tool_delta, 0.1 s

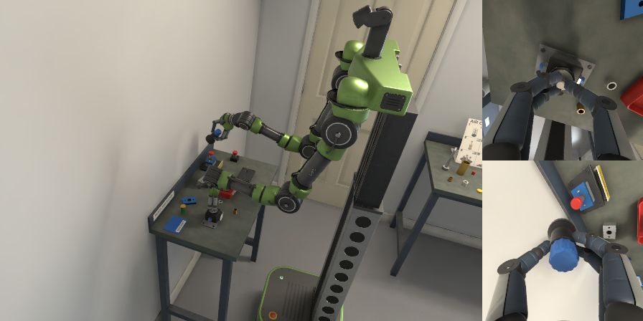R -56 991 1642, -52 83 20, 54 50 -67, 29, tips 0 -24 145, 12 22 145, -12 21 145. L -34 1157 1247, -1 100 -7, 9 7 99, 2, tips 0 10 144, 12 -9 146, -12 -9 146. Base. Camera 2094, 5 57 82, 100 -9 0

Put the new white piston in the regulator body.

R500500500500500500485t500532485i500474489m500476490 L499501513494500500498t500493497i500507497m500504498 B500500500
